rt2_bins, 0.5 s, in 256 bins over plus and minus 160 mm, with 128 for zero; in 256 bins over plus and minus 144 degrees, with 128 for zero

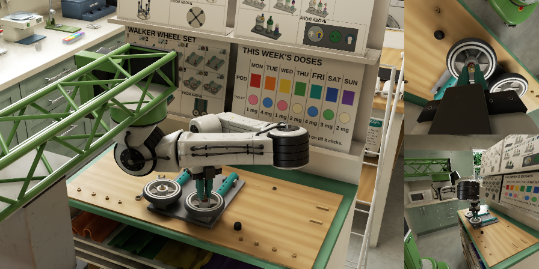R 568 -68 107, 0 -1 -100, -76 65 0, 16. Base. Camera -693 -661 1059, 80 38 -47, 43 -90 1

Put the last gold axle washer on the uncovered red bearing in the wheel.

0 128 128 120 128 128 128 172 128 128 128
